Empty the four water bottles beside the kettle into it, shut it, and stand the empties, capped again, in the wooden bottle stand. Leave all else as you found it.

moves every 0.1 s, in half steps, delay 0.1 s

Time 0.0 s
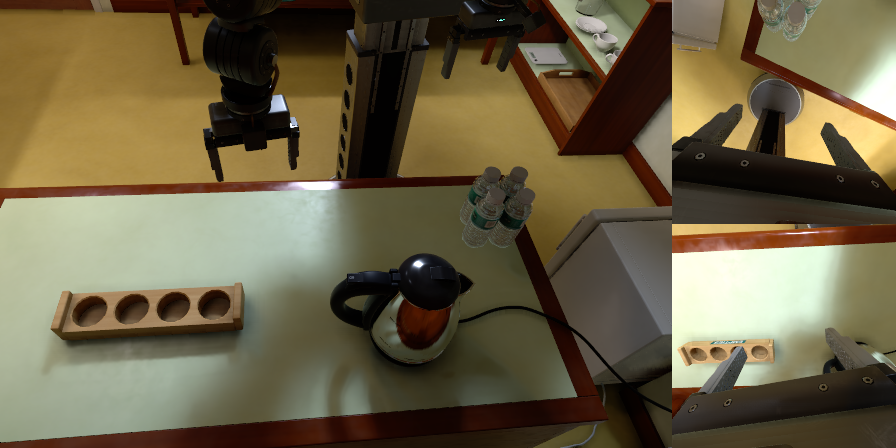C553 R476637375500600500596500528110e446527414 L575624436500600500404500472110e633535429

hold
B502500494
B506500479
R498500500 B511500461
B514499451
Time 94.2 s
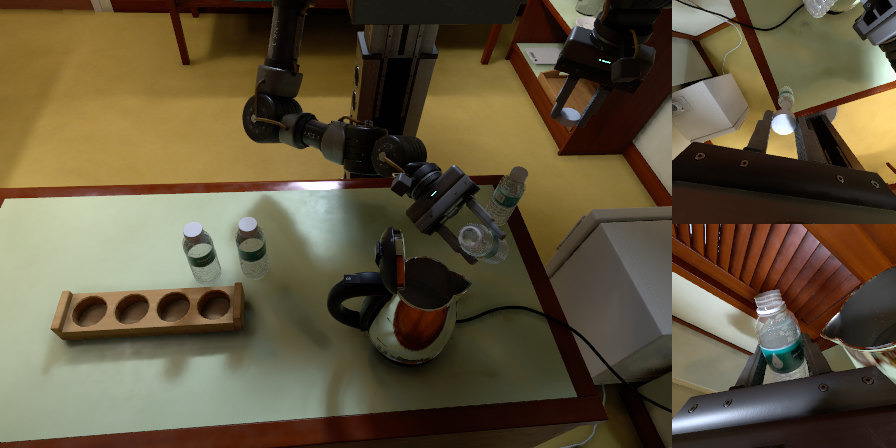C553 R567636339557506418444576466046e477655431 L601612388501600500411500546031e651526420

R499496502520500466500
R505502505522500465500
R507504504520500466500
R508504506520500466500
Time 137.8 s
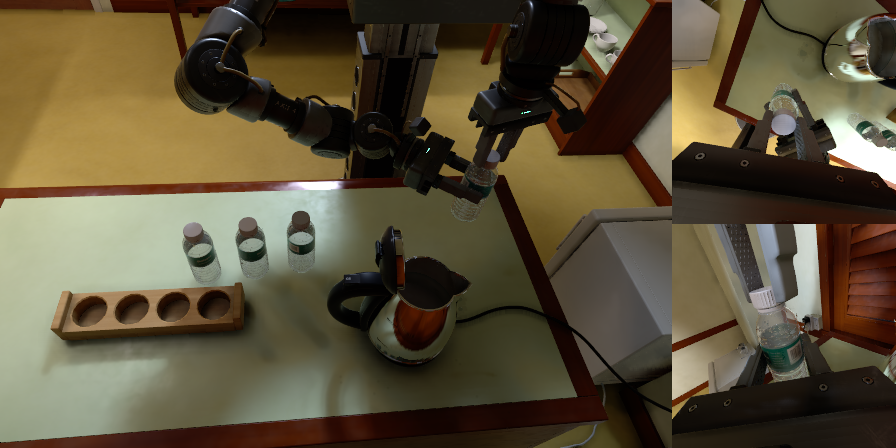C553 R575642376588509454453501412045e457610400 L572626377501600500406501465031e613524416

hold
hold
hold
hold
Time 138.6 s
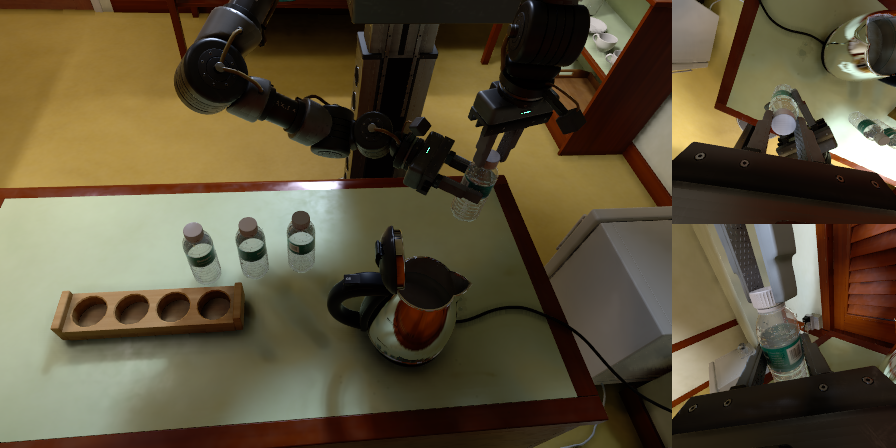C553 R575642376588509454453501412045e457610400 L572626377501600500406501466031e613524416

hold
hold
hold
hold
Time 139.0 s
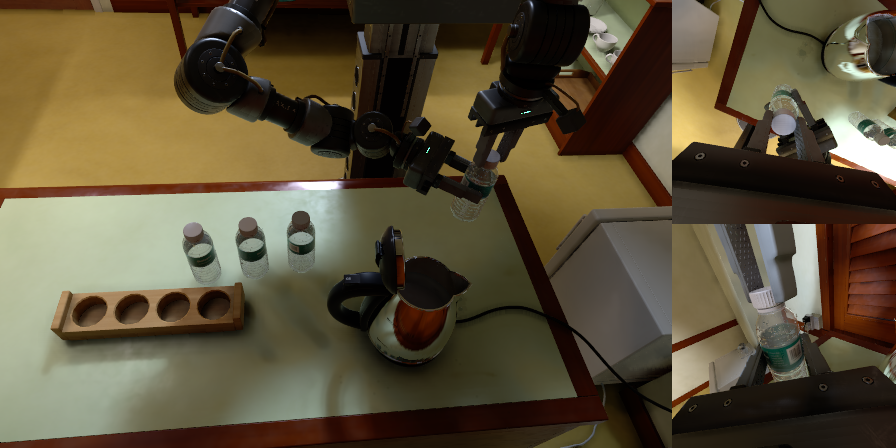C553 R575642376588509454453501412045e457610400 L572626377501600500406501466031e613524416

hold
hold
hold
hold
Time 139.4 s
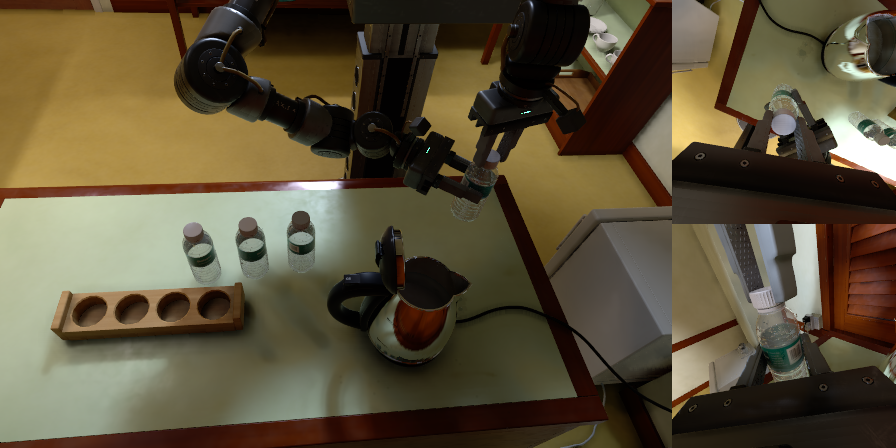C553 R575642376588509454453501412045e457610400 L572626377501600500406501466031e613524416

hold
hold
hold
hold
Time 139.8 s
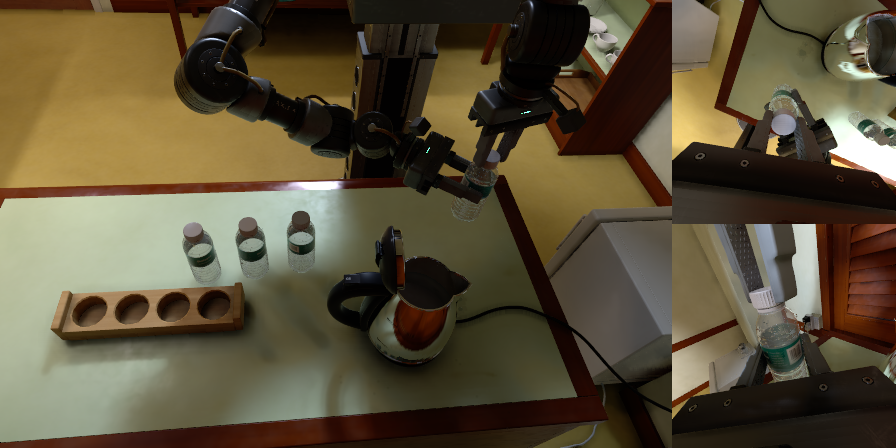C553 R575642376588509454453501412045e457610400 L572626377501600500406501466031e613524416

hold
hold
hold
hold
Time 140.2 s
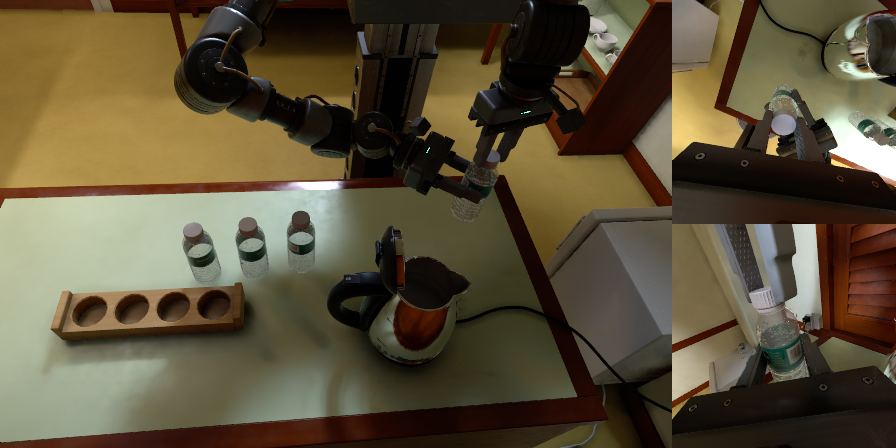C553 R575642376588509454453501412045e457610400 L572626377501600500406501466031e613524416

hold
hold
hold
hold
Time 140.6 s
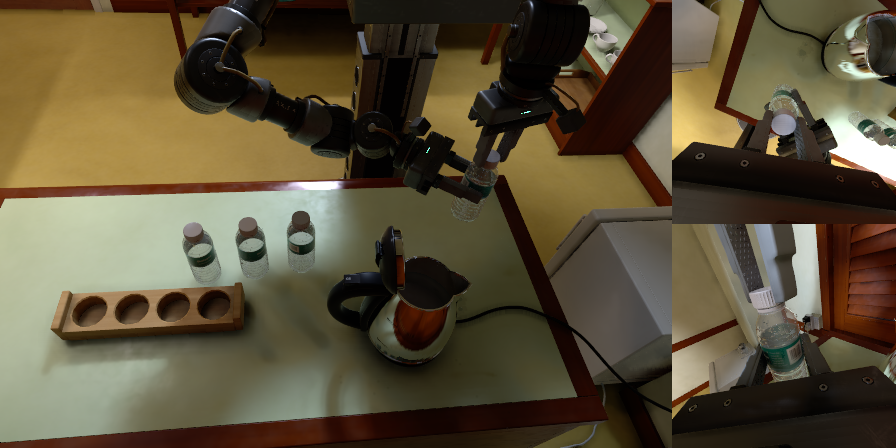C553 R575642376588509454453501412045e457610400 L572626377501600500406501466031e613524416

hold
hold
hold
hold
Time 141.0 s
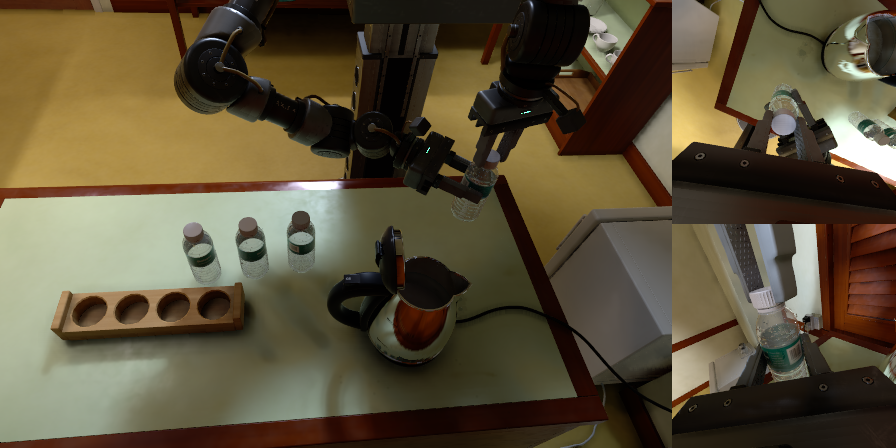C553 R575642376588509454453501412045e457610400 L572626377501600500406501466031e613524416

hold
hold
hold
hold
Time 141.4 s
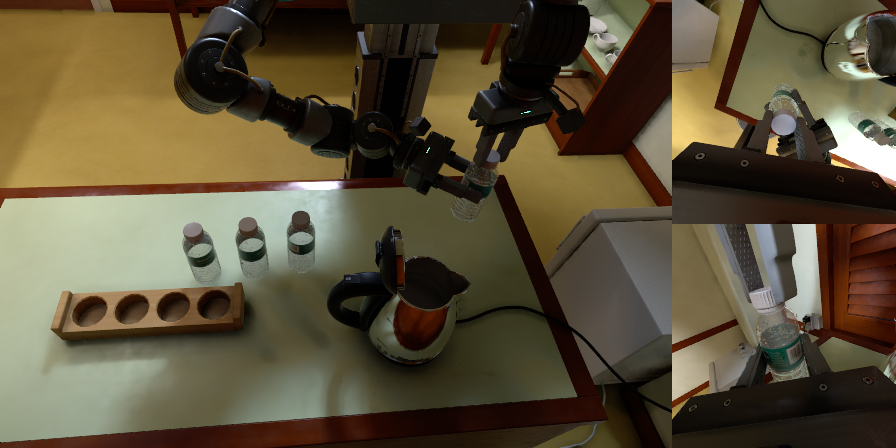C553 R575642376588509454453501412045e457610400 L572626377501600500406501466031e613524416

hold
hold
hold
hold
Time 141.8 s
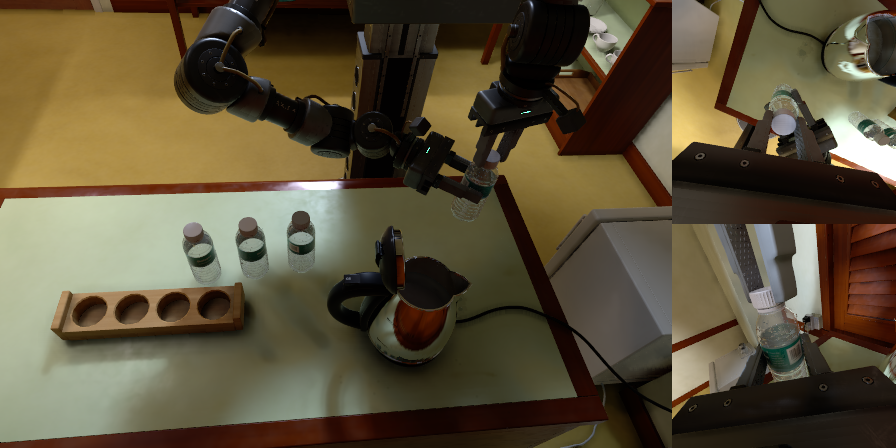C553 R575642376588509454453501412045e457610400 L572626377501600500406501466031e613524416

hold
hold
hold
hold
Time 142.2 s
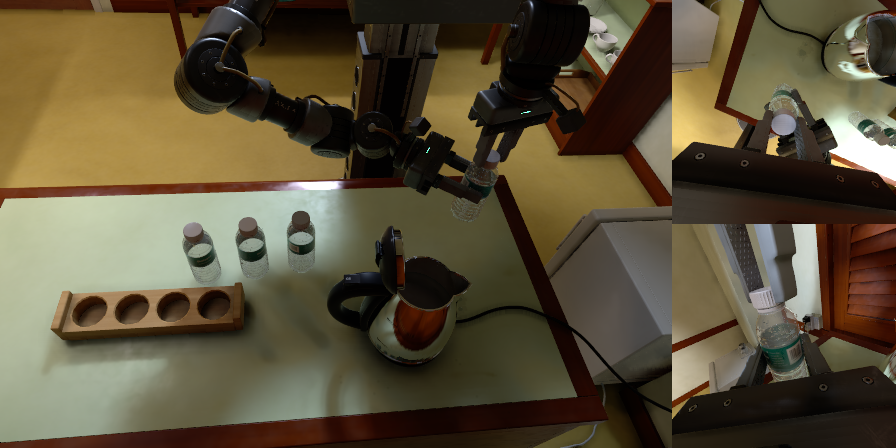C553 R575642376588509454453501412045e457610400 L572626377501600500406501466031e613524416

hold
hold
hold
hold
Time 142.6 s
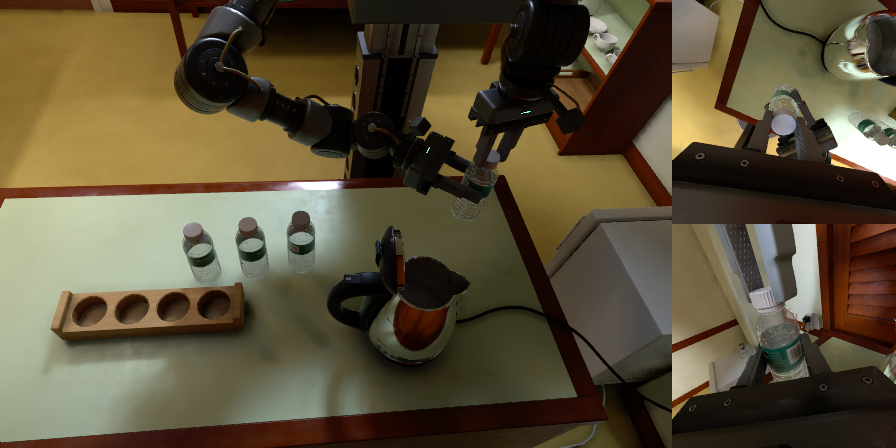C553 R575642376588509454453501412045e457610400 L572626377501600500406501466031e613524416

hold
hold
hold
hold
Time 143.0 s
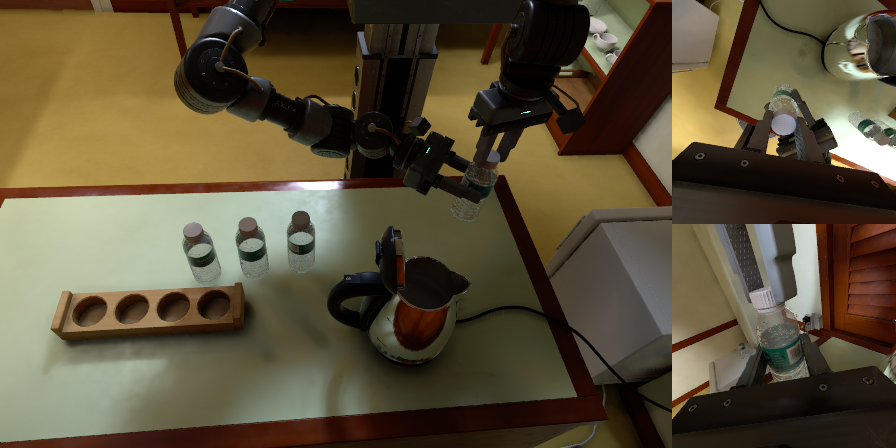C553 R575642376588509454453501412045e457610400 L572626377501600500406501466031e613524416

hold
hold
hold
hold
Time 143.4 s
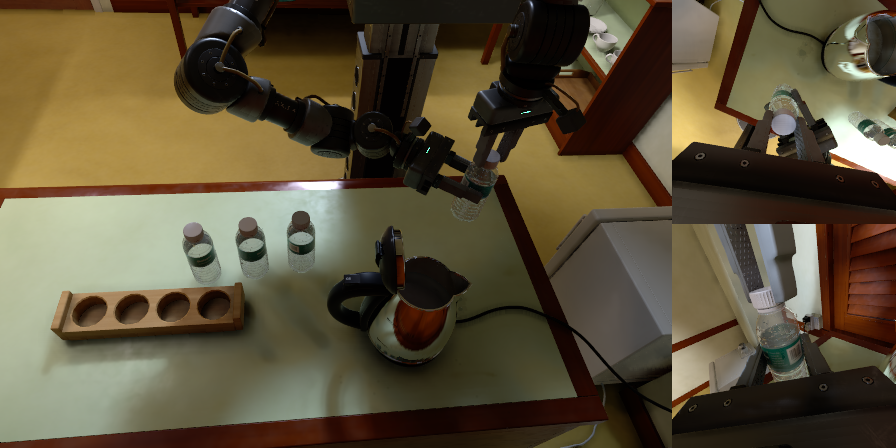C553 R575642376588509454453501411045e457610400 L572626377501600500406501466031e613524416

hold
hold
hold
hold
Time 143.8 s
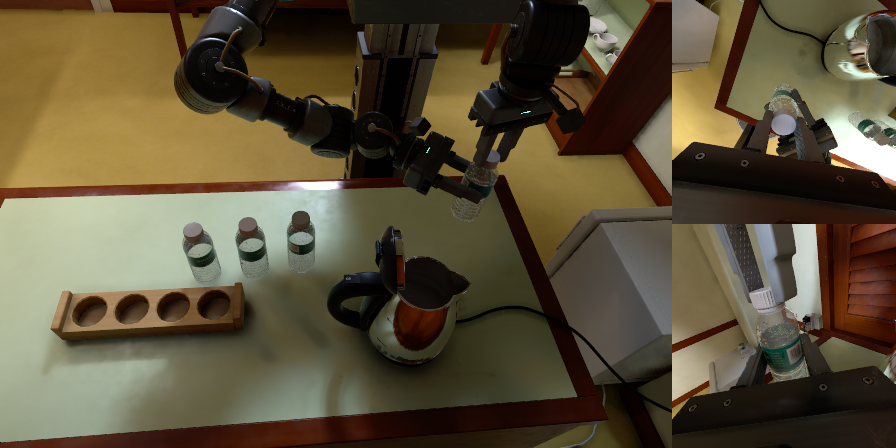C553 R575642376588509454453501411045e457610400 L572626377501600500406501466031e613524416

hold
hold
L498506501501508502517
hold
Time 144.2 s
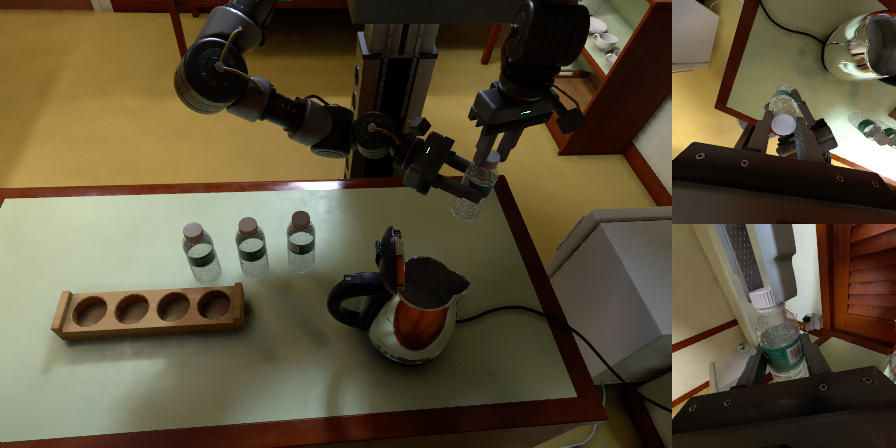C553 R575642376588509454453501411045e457610400 L572626377501600500406501466031e613524416

hold
hold
hold
hold
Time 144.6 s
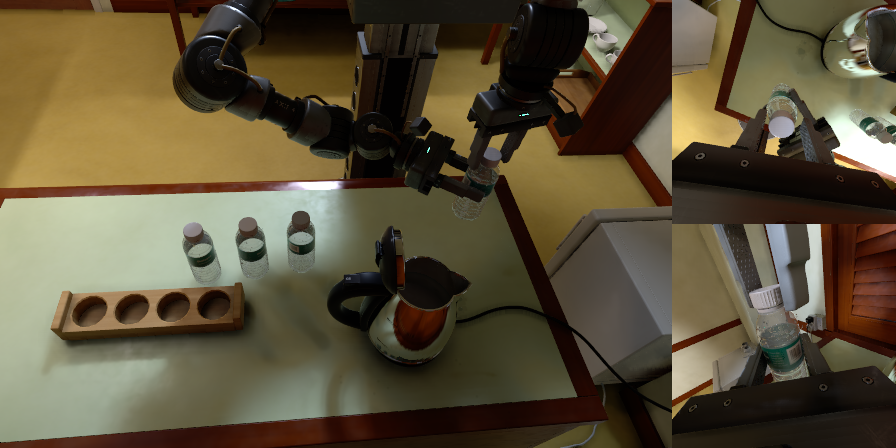C553 R576641376590508456456501410045e457609400 L572627377500600501405500469048e613525416

R500502500 L500490500
R500506500 L500468500
R493508498 L499456498498500501500
R480506495500504500500 L502462493497498503500
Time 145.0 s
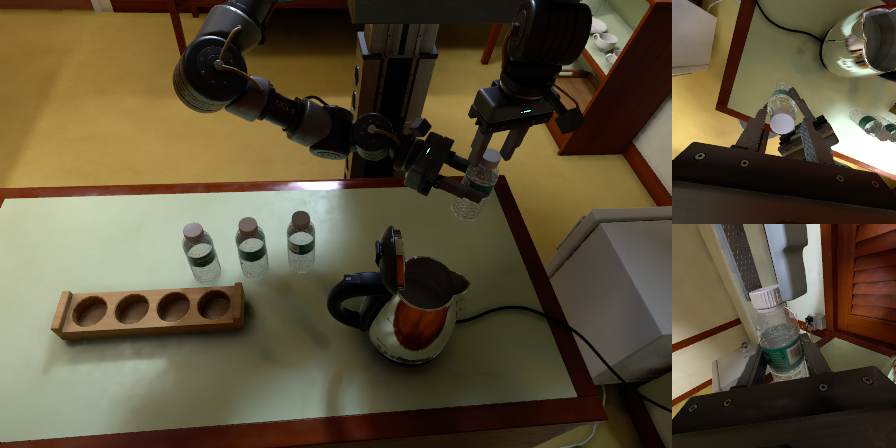C553 R576642376589509456456501410045e457609400 L572623377500600500405500469048e613521418

R458502491500508500500 L503468481494494508500
R428494480500512500500 L503464458489488513500
R406486474500516500500e429476530 L499460444482484519460
R395480471500520500500e425470535 L488466441480482524460
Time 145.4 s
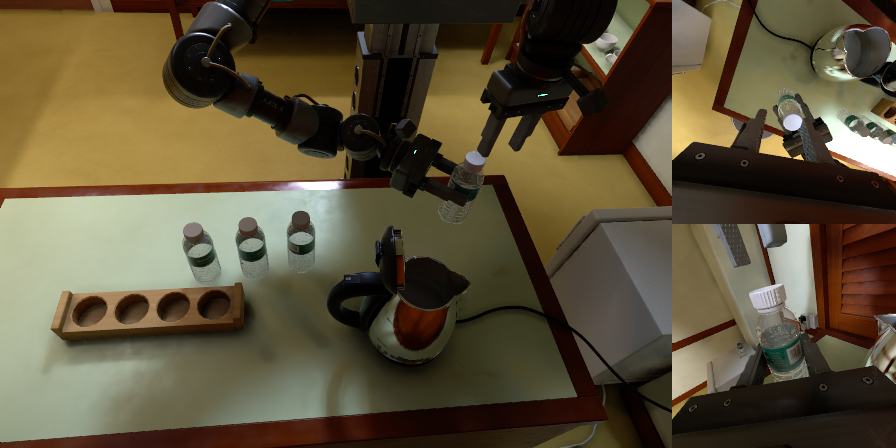C553 R561641372585509449449501414045e446607405 L572614369491599492408489462048e620519419

R388478470500522500500e423472544 L467480449480482524460
R390476470498520501500e424468548 L436504464480482524460
R386476469498520501500e427466551 L408520475480482524472
R386478469500520500500e432466554 L395530481481482522500
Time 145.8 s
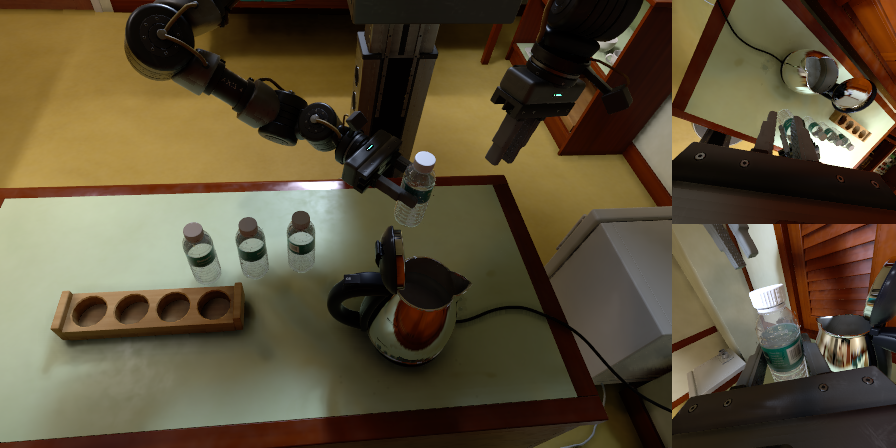C553 R541637367578509438437500422045e430600415 L563613361477595477417469454006e622524416

R388480470500520500500e439468556 L392534484481482522500
R388478470500520500500e442466559 L388536485480482524500
R388478470500522500500e446468560 L389534487478482525500
R388480470500522500500e452470559 L392534486479482522500e442564478
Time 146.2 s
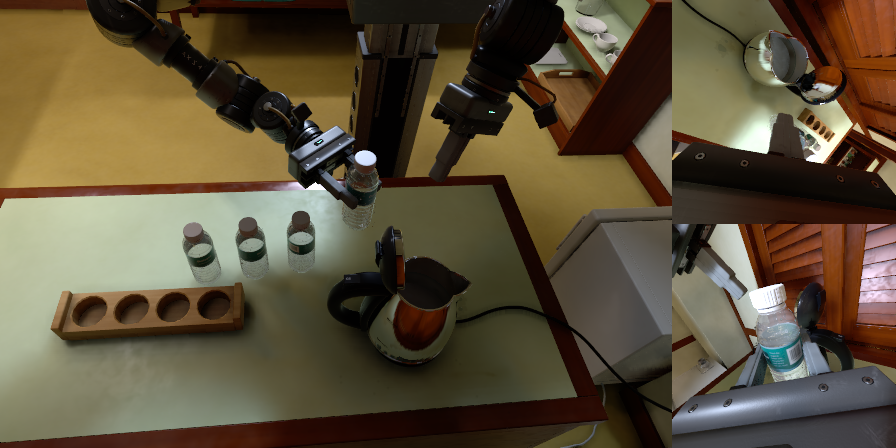C553 R516633361568509427427500432045e417593428 L540620357466586461430450450000e610534412

R387484473500522500500e458474559 L398532482481484522500e446576477
R387492473500524500500e463480556 L412530468482486519500e453582480
R385496473500524500500e471484552 L434528450485490514500e455576485
R385498475500524500500 L463524425492494508500
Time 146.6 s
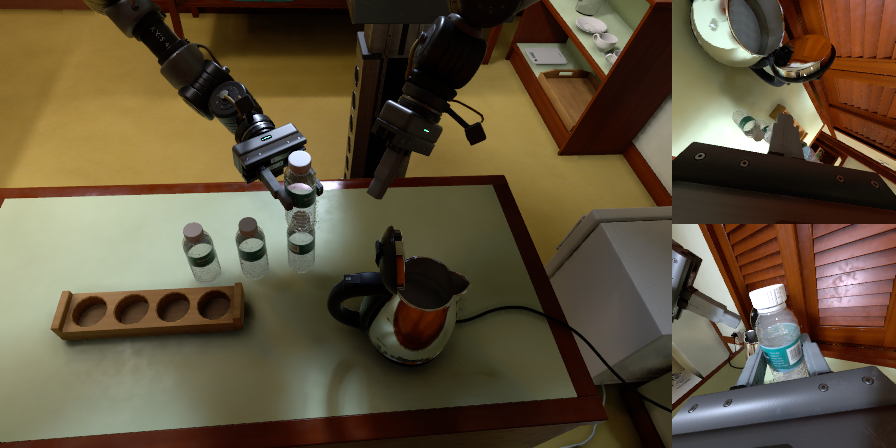C553 R492630355554509417416500446045e409588440 L519626352460574446444434450000e599550407

R384500476500526500500 L490518411
R384500476500526500500 L515510419
R384500476501526502500 L534500441
R384498476501526502500 L553490467
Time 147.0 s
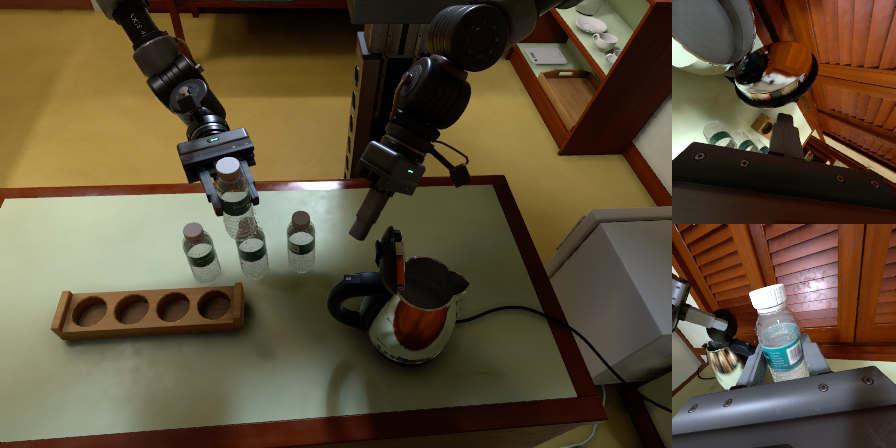C553 R467630349538509408408501461045e405586449 L518629335459572444447432450000e596558406

R384500478500526500500 L569484487
R386502477498524501500 L576488498
R389510474498522501500 L577498500
R397526472500516500500e503502489 L574512498
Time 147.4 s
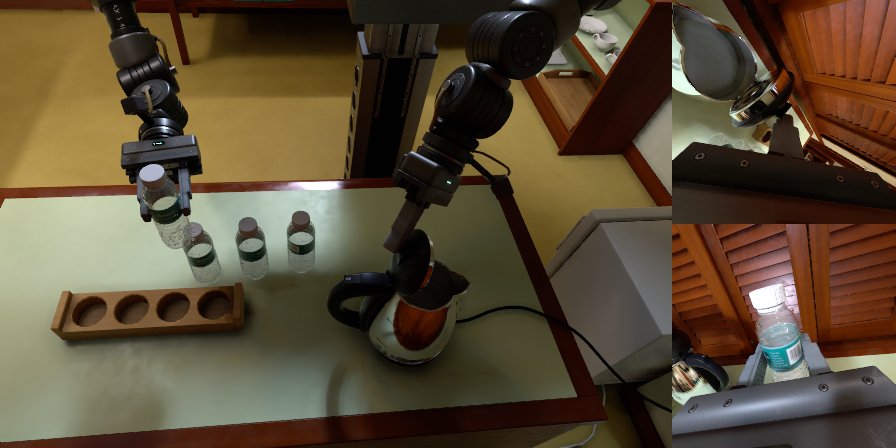C553 R442630344521509403402500479045e403585454 L533627332459572444447431451000e611553404

R406542468500510500500 L566526499
R411554464 L557536497
R413566464 L546542494
R418566464 L531540493
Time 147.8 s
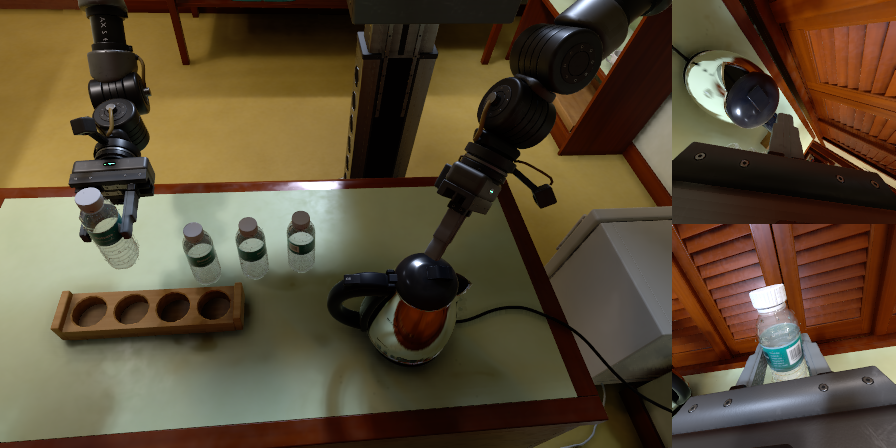C553 R421640337516509402401500484045e407590446 L546633332459572444447431451000e621556403

R424568465 L519536495
R440568471 L508528498
R459564480 L504522501
R478548487 L502520501
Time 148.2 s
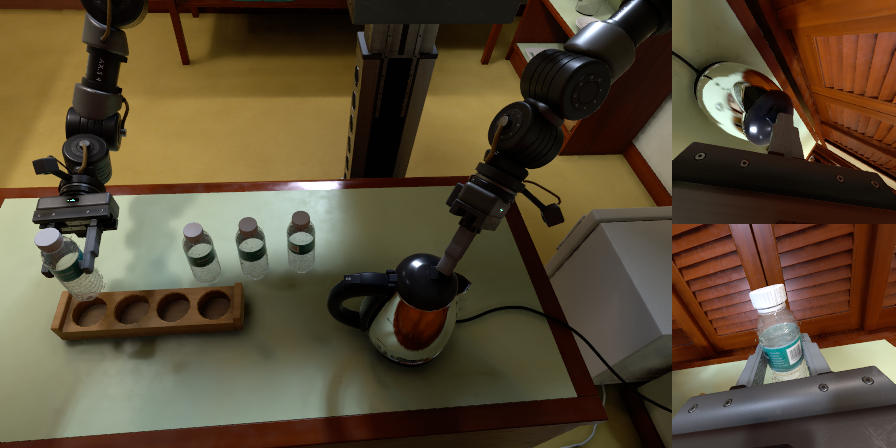C553 R407654331516509402401500484045e415605436 L550639331459572444447431451000e623560402

R490530492 L502518499
R497514497 L500516500502500499500
hold
hold
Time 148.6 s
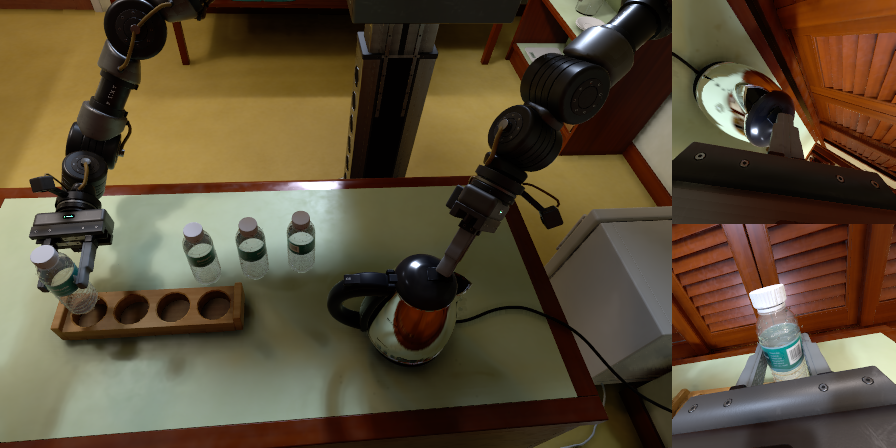C553 R404659330515508402401500485045e419611435 L550640331458571443448430451000e624561402

hold
hold
hold
R499504496
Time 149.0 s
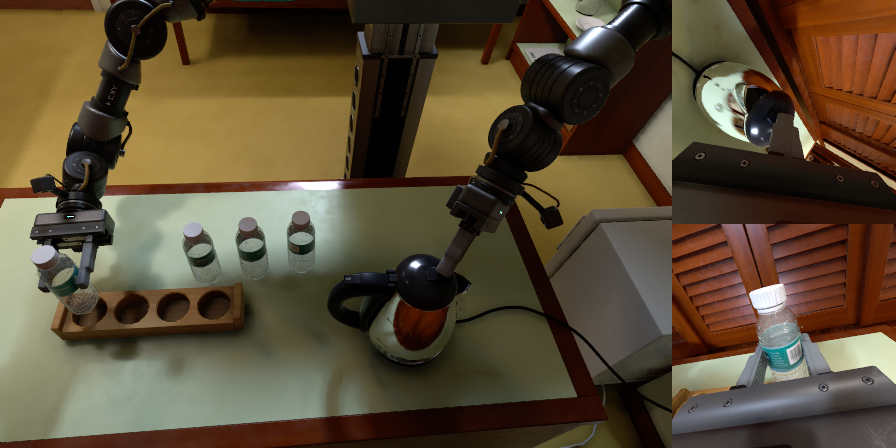C553 R405659330515508402401500485045e419611435 L550640331458571443448430451000e624561402

hold
hold
hold
hold
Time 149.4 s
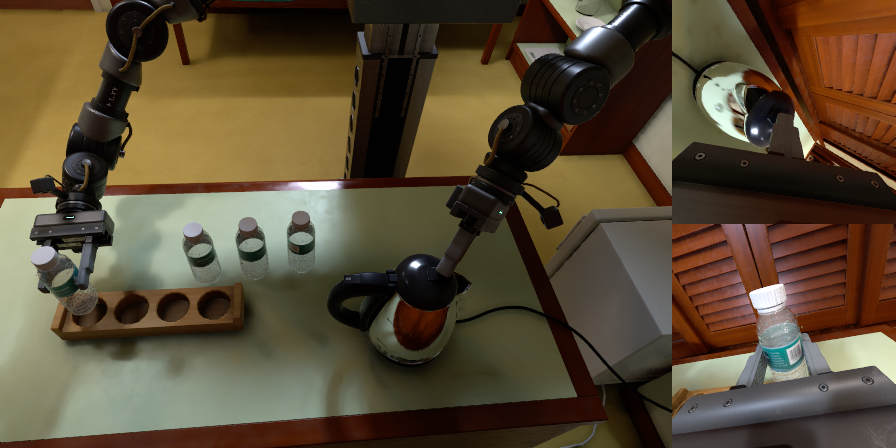C553 R404660330515509402401500485045e419612435 L550640331458571443448430451000e624561402

hold
R501506496 L500498500
R501510496 L503480503501500498540
R502518493 L511456516501500498540
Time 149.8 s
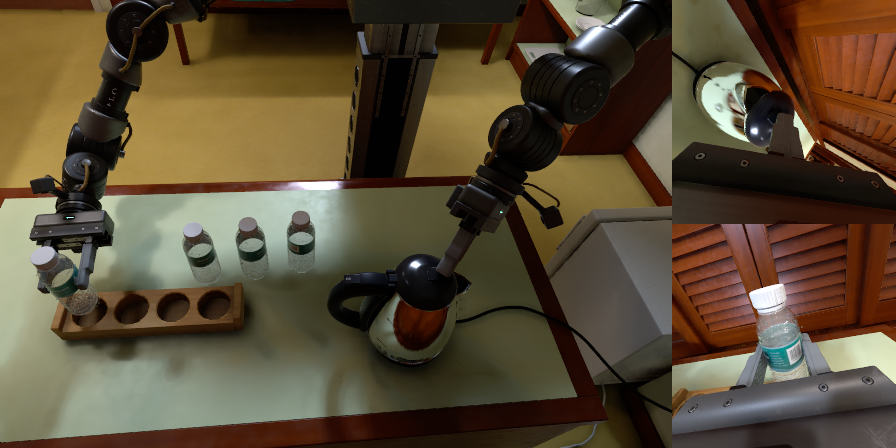C553 R404661329515509402401500484045e420613434 L550639331459571444447431451000e624559402

R501522498 L524438535500500500540
R502524499 L539442560500500500540
R501522502 L555456578500500500540
R502520501 L561468587502500499540
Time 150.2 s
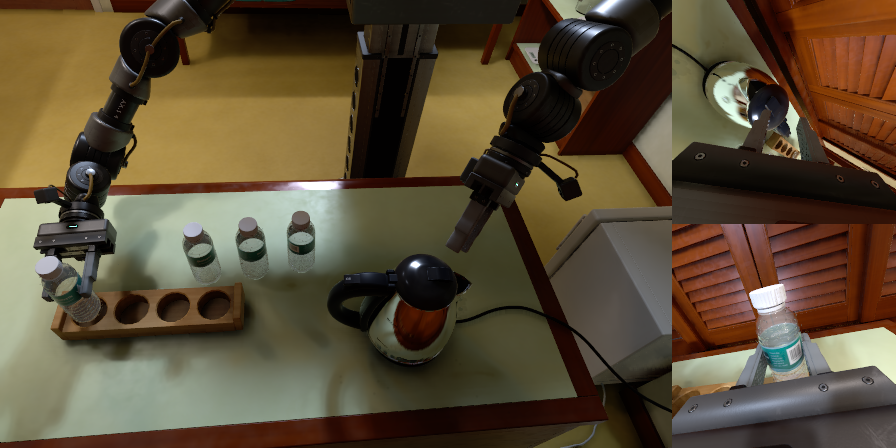C553 R404665328516509402401500484045e426622433 L556628340459572443447431451052e635547406

R502514499 L564472590502500499540
R500506500 L560472589500500500536
R498502501502500499500 L556474584
L543480565e543466530
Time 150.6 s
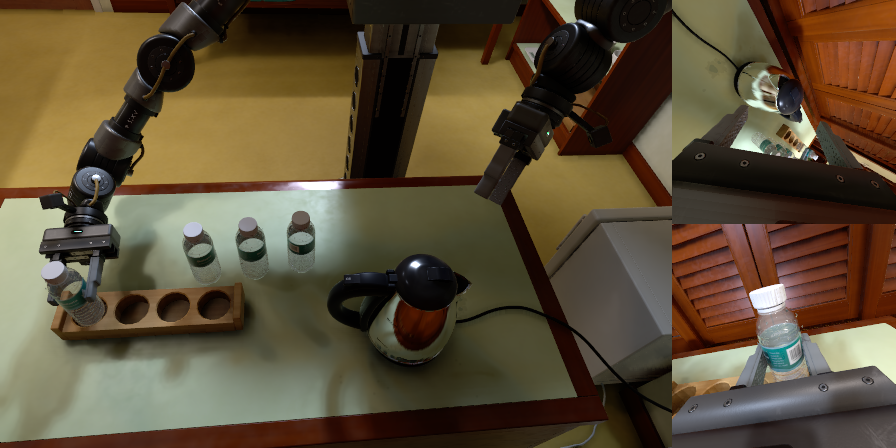C553 R405668328515509402401500484045e429625433 L569622358459571443447431451109e651538413

L528488540
L513496517
hold
hold
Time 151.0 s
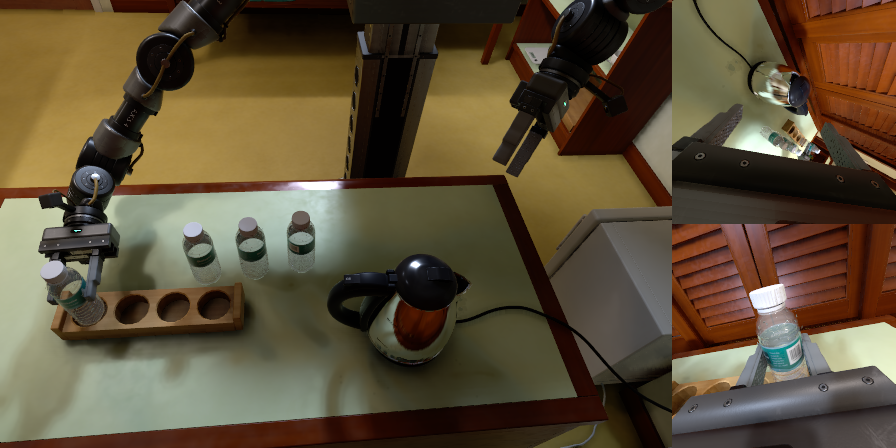C553 R404668328516509402401500484045e428625433 L574619366459571443447431451110e654535416

hold
L501500502
hold
R502498501
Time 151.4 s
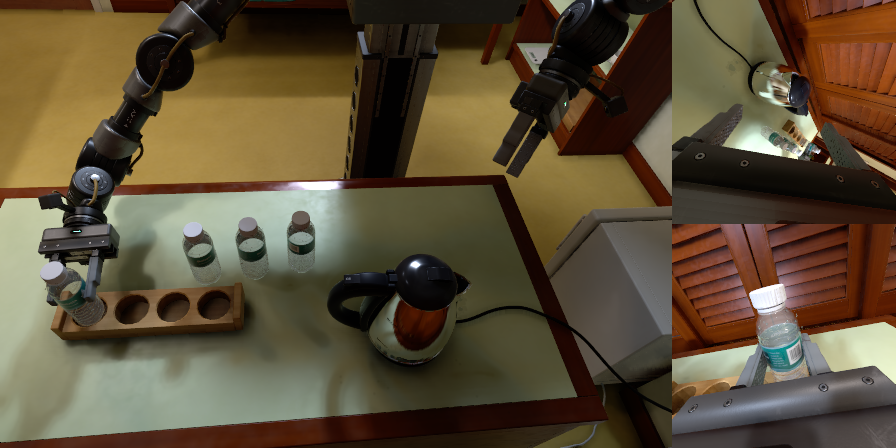C553 R404668328516509402401500484045e428625433 L574619366459572443447431451110e654535416

R501498504
hold
hold
hold
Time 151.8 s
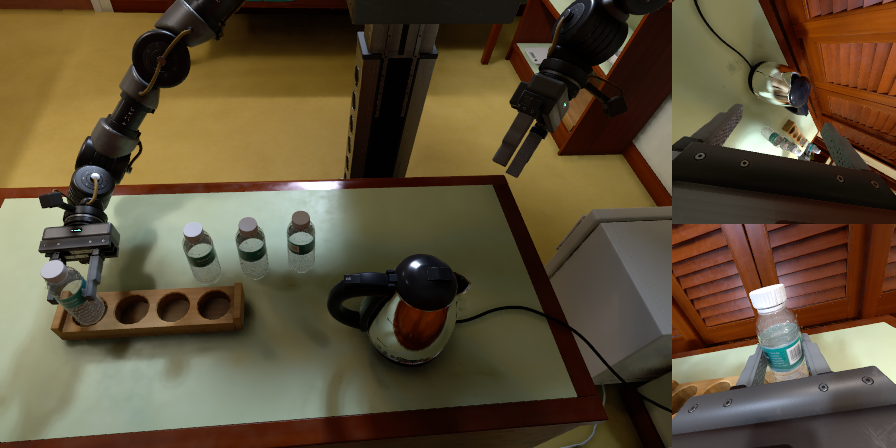C553 R404667329516509402401500484045e427623433 L574619366459572444447431451110e654535416

R502500499
R502502499
R500506500e520522497
R501512498e530534496
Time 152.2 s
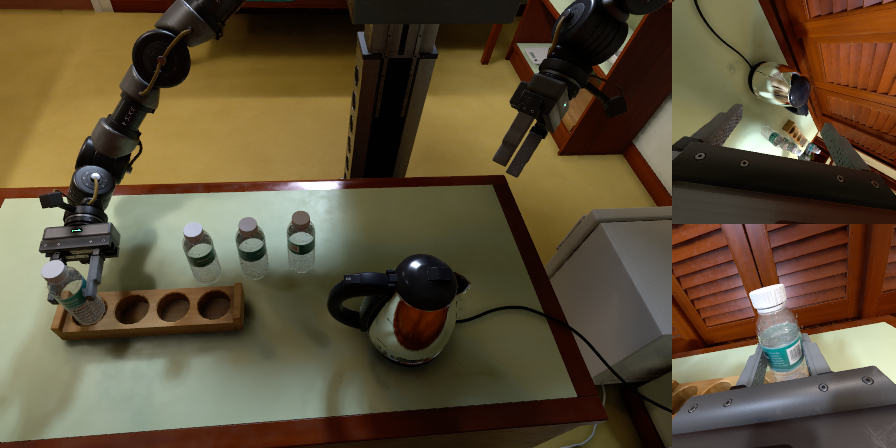C553 R405668329516509402401500484045e428625433 L574619366459572444447431451110e654535416

R501520498e533538499
R501522502
R499516504
R498508501500500500523
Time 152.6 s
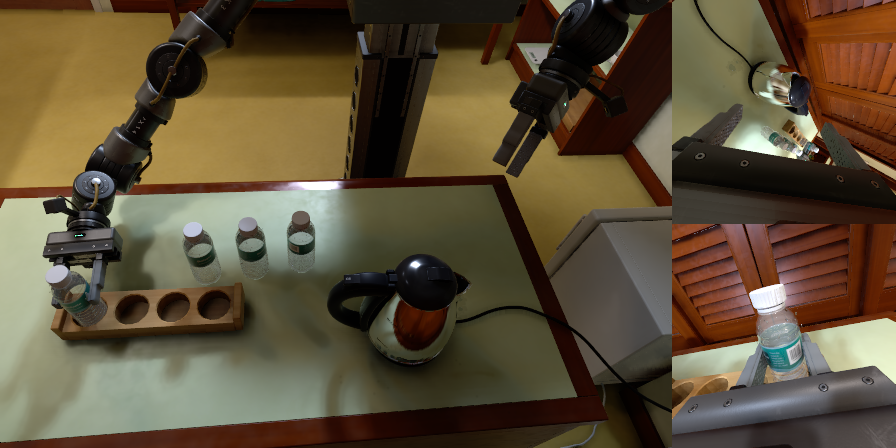C553 R405672329516509402401500484045e434632433 L574620366459572444447431451110e654535416

R498504501
hold
hold
hold
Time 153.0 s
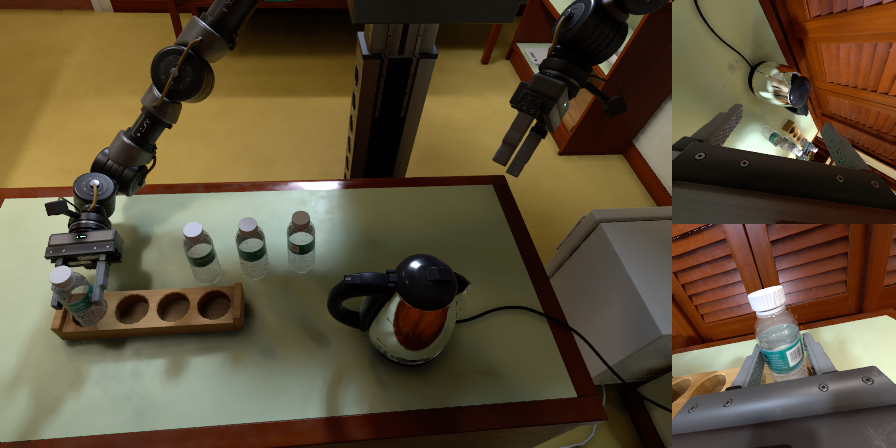C553 R405673329516509402401500484066e435632433 L574620366459572444447431451110e654535416

hold
hold
hold
hold
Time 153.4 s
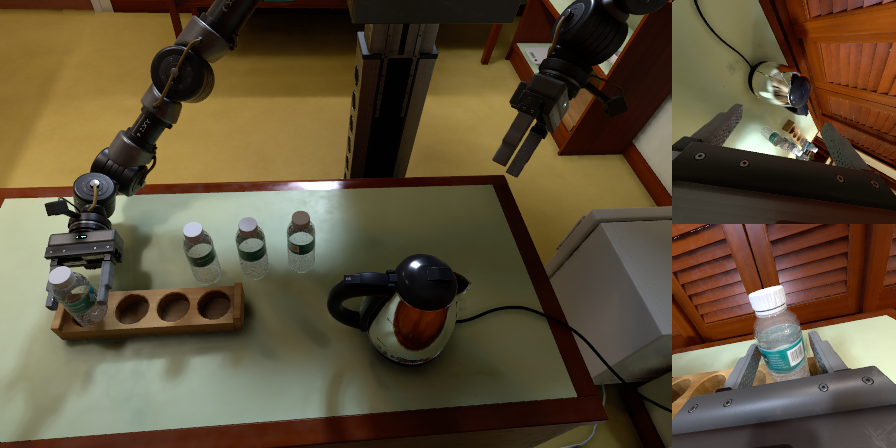C553 R405673329516509402401500484068e435632433 L574620366459572444447431451110e654535416

hold
R503490495501500502500e486486502
R502484499502500501500
R500480506504500501500
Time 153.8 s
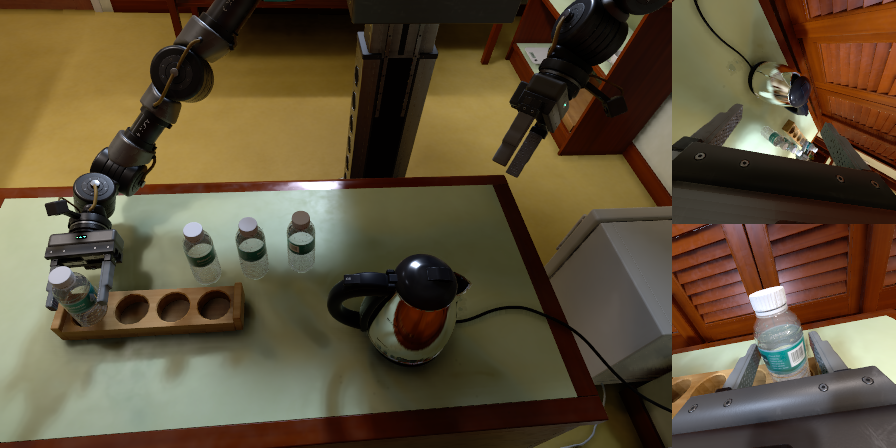C553 R405671328516510402401500484068e431629433 L574620366459572444447431451110e654535416

R497476513508500500500
R495460514513500503500
R496446518518498504500
R499436519522496504500
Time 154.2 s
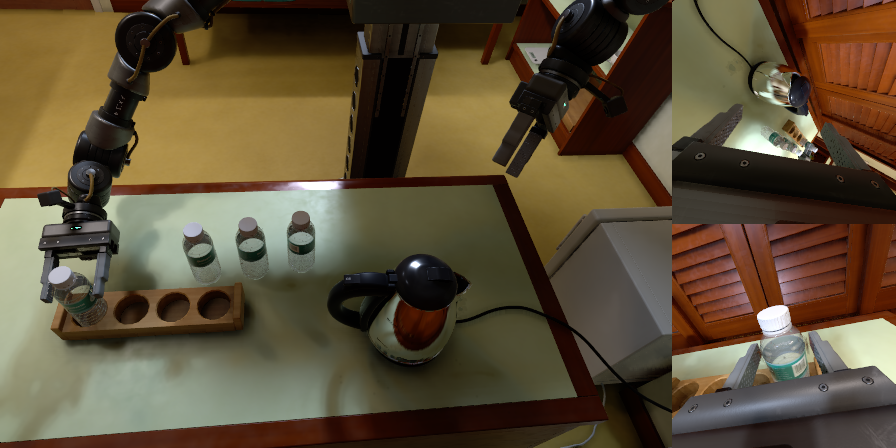C553 R404665330515517403401500485068e416606437 L574620366459572444447431451110e654535416

R500422516528494505500
R509412516535490505495
R530428525537486506500
R550448532536482509495
